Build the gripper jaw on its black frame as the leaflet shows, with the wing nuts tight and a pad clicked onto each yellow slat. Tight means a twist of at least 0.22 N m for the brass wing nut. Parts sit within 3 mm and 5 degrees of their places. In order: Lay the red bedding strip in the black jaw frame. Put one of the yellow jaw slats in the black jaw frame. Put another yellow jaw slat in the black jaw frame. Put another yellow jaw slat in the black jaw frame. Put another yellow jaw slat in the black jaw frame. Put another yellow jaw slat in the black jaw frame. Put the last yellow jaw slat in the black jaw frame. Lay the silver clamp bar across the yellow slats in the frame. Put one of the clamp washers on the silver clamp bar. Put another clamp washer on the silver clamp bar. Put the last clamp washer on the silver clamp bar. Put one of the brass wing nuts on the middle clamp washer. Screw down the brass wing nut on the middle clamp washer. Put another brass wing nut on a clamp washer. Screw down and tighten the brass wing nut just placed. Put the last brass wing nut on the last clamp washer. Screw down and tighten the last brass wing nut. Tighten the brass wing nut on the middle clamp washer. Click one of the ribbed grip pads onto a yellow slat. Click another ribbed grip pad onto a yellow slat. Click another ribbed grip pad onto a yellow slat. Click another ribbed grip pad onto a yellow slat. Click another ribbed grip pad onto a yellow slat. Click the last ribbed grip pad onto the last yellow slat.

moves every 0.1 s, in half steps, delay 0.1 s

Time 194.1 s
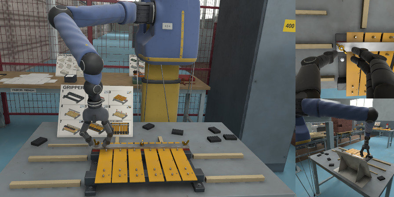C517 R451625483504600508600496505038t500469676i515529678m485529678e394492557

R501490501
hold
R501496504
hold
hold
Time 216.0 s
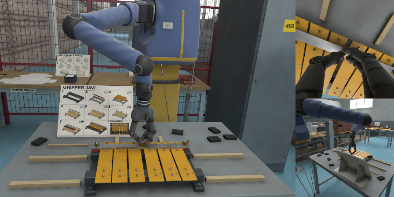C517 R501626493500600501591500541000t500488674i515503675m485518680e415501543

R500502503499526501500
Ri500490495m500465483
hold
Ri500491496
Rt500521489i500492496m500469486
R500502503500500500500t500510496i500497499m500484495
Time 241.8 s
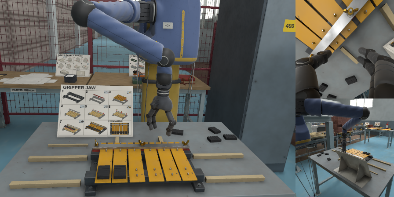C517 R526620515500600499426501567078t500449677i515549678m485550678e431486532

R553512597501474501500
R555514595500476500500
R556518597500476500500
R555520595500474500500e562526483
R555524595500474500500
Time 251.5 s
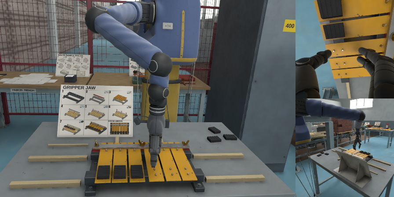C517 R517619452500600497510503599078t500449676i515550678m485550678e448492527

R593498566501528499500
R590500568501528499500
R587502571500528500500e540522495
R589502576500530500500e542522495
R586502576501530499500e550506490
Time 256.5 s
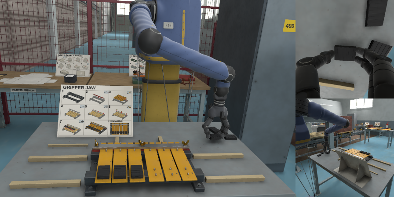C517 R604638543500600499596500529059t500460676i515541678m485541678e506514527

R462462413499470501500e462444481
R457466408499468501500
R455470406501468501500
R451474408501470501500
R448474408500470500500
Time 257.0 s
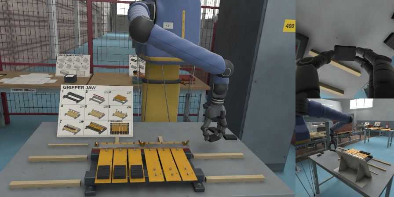C517 R592629519499600499584501555059t500460676i515541678m485541678e496501523

R447476412500470500500e462460493
R443478411497470500500e463462494
R440480413497470500500e465466496
R437480416500470500500
R435482418500470500500
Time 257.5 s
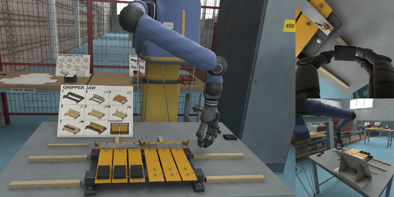C517 R576624495500600499565501576059t500460676i515541678m485541678e485490521

R431484419499470501500
R427484420499468501500
R427484423499468501500e473474501
R424486426499470499500e472476500
R424488429499470499500
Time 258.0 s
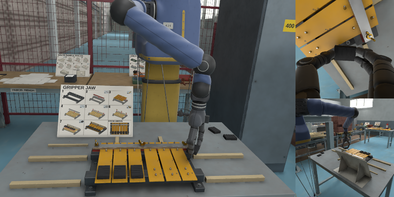C517 R557621473499600499540501592059t500460676i515541678m485541678e475482521

R418490429499470501500
R416492432499468501500
R414494436499468501500
R413496437497470500500
R416502443499470499500
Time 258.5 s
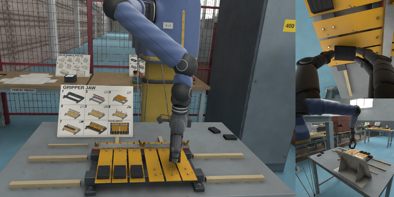C517 R534619454500600499512501599059t500460676i515541678m485541678e468477521

R417508447500472500500e484524504
R435516460499476501500e493530504
R456522476499482501500
R480514491
R494502500
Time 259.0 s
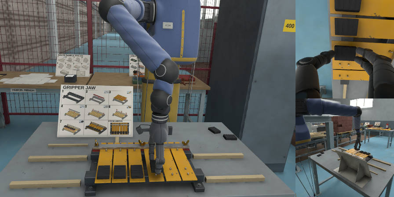C517 R516624443500600499490501599059t500460676i515541678m485541678e463480522

hold
hold
hold
hold
R503506503500498500500
R504514504
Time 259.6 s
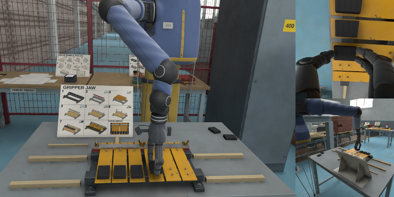C517 R516624443500600499490501599061t500459676i515542678m485542678e463481522

R503516506
R500514503
R500514503
R501516504
R503518503
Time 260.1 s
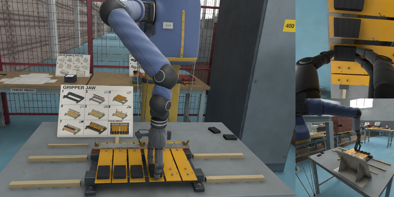C517 R516629443500600499489501599061t500459676i515542678m485542678e464484522

R503524503e513538501
R501524504
hold
R500512503
R501504504e499518501
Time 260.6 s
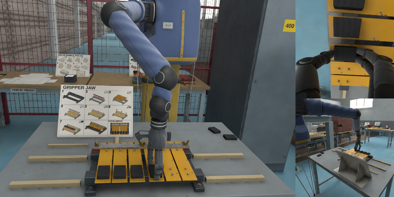C517 R516629443500600499489501599061t500459676i515543677m485543677e465487522

R501494504e494516500
R503488503e497506500
R503486503
hold
hold
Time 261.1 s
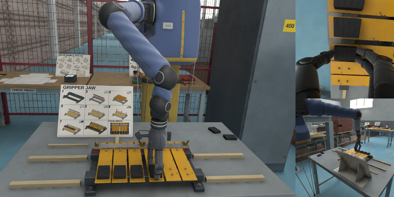C517 R516629443500600500489500599061t500459676i515543678m485543678e463487523

R503492503t500517496i500486498m500486498
R503494503t500501500i500500501m500500501
R503496503t500499500i500501500m500501500
Rt500498500i500502500m500502500
Rt500497499i500503499m500503499
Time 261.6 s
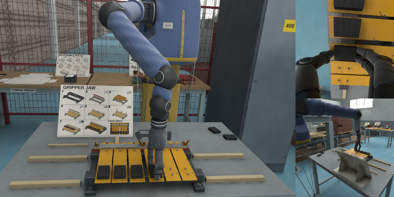C517 R516629443500600499489501599066t500457676i515545678m485545678e463487523

R500498503t500493500i500506500m500506500
Rt500493500
Rt500495501i500502500m500502500
hold
hold
R501496504
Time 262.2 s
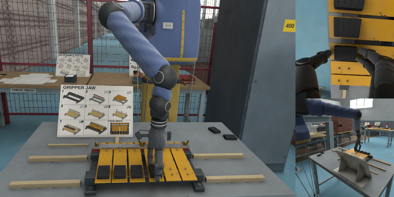C517 R516629443500600499489501599078t500449677i515550678m485550678e463487523

hold
R501496504
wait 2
R501480504
R504466507
R515460521
R529462541500498500500
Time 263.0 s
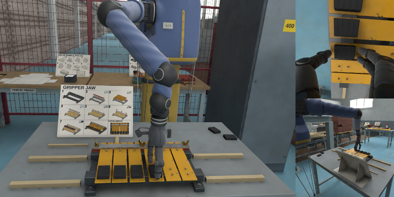C517 R516626444500600499489501599078t500449677i515550678m485550678e461485523

R548470565501496501500
R560478584501494501500
R567486594
R566490592500496500500e504496499
R569496595501494499500e513500496
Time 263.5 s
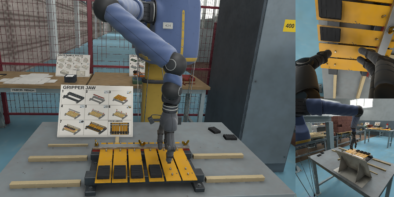C517 R529619461499600498486501599078t500449677i515550678m485550678e457479524

R567498594503494500500e520500497
R567500594503494500500
R569500595
R566502595500496500500
R567500594500494500500
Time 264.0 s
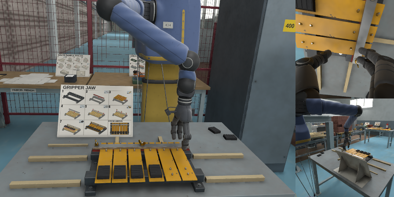C517 R547619486499600499481501598078t500449677i515550678m485550678e461479523

R567502594503494500500
R567506594503494500500e550514493
R567506594501494499500
R569506595500494500500
R567506594500496500500
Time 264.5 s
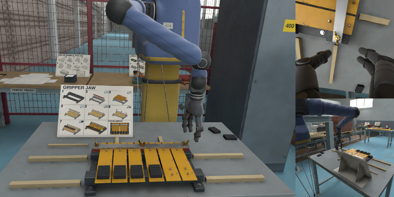C517 R565621510500600499476501597078t500449677i515550678m485550678e472482521

R567510594500496500500
R566510592501494501500
R566508592e569524502
R567512594501496499500e575522505
R567512594500494500500e574524506
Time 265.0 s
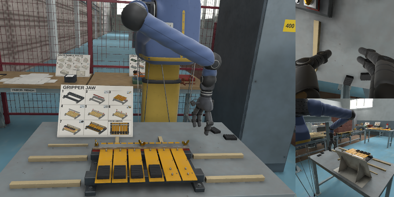C517 R583624535499600499472501596078t500449677i515550678m485550678e490488521

R567514594500494500500e578532510
R566516592500496500500e578532513
R564518591500496500500
R566520592500494500500
R564526591500494500500
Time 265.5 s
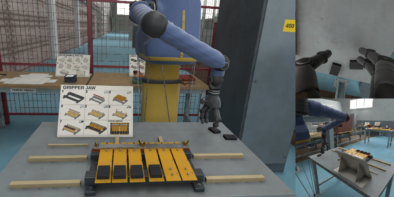C517 R601629559500600499468501595078t500449677i515550678m485550678e512496524

R559530585500494500500
R546532567
R532530544
R517520523501498499500
hold
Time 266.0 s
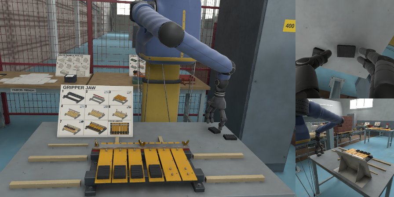C517 R615637578499600499464501593078t500449677i515550678m485550678e531506531

hold
R500496503499500499500
hold
hold
hold
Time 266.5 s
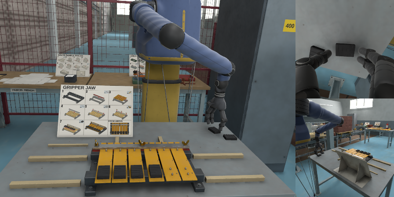C517 R615638579500600499463501593078t500449677i515550678m485550678e531507531

hold
R500500500
hold
hold
hold
R503510503
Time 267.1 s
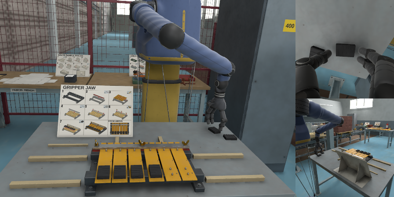C517 R615638578500600499463501593078t500449677i515550678m485550678e531507531

R503520503
R501526504e504512504
R500526503t500504500i500496500m500496500
R501518501t500505500i500495500m500495500
Rt500505500i500495500m500495500
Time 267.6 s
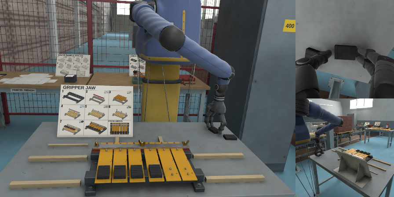C517 R615644579500600499463501593075t500451677i515548678m485548678e532509532

Rt500505500i500495500m500495500
Rt500505500i500495500m500495500
Rt500505500i500495500m500495500
Rt500505500
Rt500518496i500487498m500487498
Rt500530491i500478495m500478495
Rt500533490i500475494m500475494
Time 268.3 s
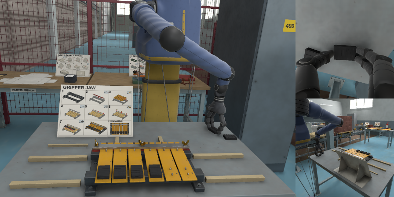C517 R615644578500600499463501593063t500457677i515542678m485542678e532510532

Rt500533490i500473494m500473494
R500496503
R500486500
R499472493
R495464475499502501500
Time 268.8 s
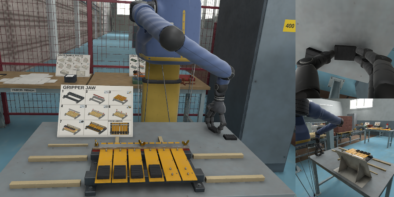C517 R615643578500600499463501593059t500460676i515541678m485541678e531510532

R486460452
R479462428501504501500
R474466411501506501500
R470470404500506500500
R468472402500504500500e441464480
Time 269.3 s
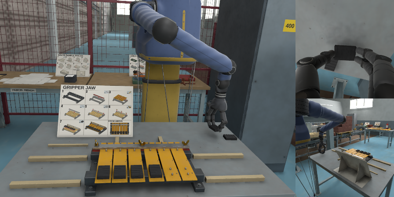C517 R610633561500600499467501594059t500460676i515541678m485541678e522501527

R465476405500504500500e444466483
R464476404500506500500e446472486
R462478405500506500500e442476487
R461480406497506500500e448478490
R458482406497504500500e452476491
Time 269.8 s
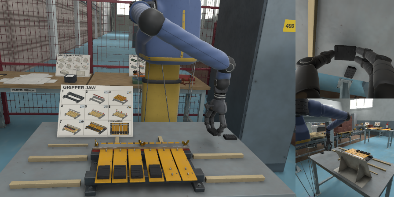C517 R600627534500600499471501596059t500460676i515541678m485541678e507492522

R455482406500504500500
R454482408500506500500
R450482409499506501500
R448484411499504501500
R447486412499504499500
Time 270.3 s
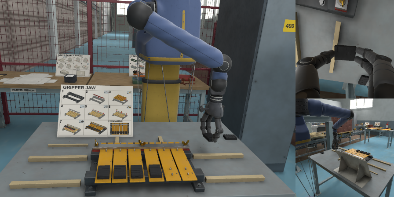C517 R586623509500600499475501597059t500460676i515541678m485541678e494486521

R444486412497506500500
R441486415499506501500e469484500
R440488416499506501500
R440488416499506499500
R437492419
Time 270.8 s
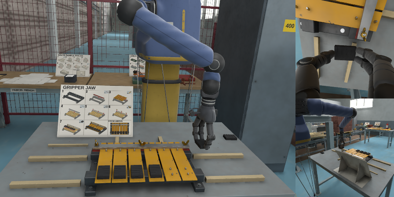C517 R570620485500600499480501598059t500460676i515541678m485541678e483482520

R434490419499504501500
R431492422499506501500
R431494425499506501500
R428498425500506500500e486502503
R430500426
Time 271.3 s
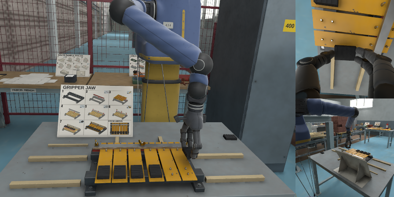C517 R551619463500600499485501599059t500460676i515541678m485541678e475482521

R427502429497504500500
R431508436497506500500
R447516452
R463520469499502501500
R483514486
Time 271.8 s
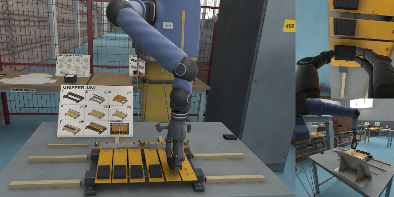C517 R534623446500600499488501599059t500460676i515541678m485541678e472484521

hold
hold
hold
R500496503
hold
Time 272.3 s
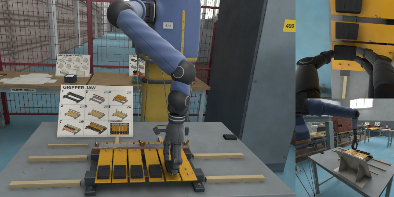C517 R532624445500600499489501599060t500459676i515542678m485542678e472485521

R501502501
R503510503503500500500
R501514504
R501514504
R501514504
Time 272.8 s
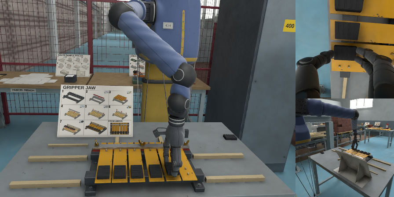C517 R532627445500600500489500599061t500459676i515542678m485542678e474487521

R501516504
R500516503
R500520503t500532491i500471493m500472493
R500524503
Rt500533490i500472494
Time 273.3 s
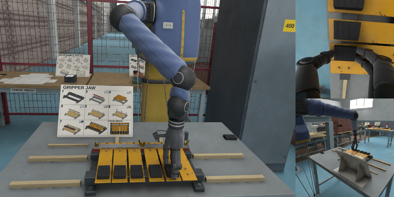C517 R532629445500600500489500599061t500459676i515543678m485543678e475490521

R500518503
R500508503
R500498503
R500490503
R500486503
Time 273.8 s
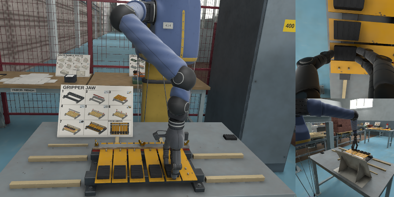C517 R532629445500600501489499599061t500459676i515543678m485543678e475490521

hold
hold
R501492501t500517496i500486498m500486498
R501494501t500501500i500500501m500500501
Rt500499500i500501500m500501500
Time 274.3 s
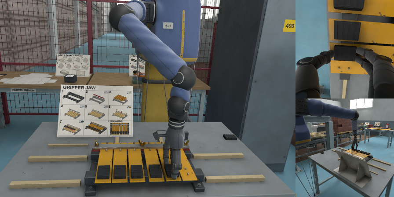C517 R532629445500600500489500599062t500459676i515543678m485543678e474489521

R501496501t500498500i500502500m500502500
Rt500497499i500503499m500503499
Rt500492500i500506500m500506500
Rt500493500i500505499
R501498504i500502500m500502500
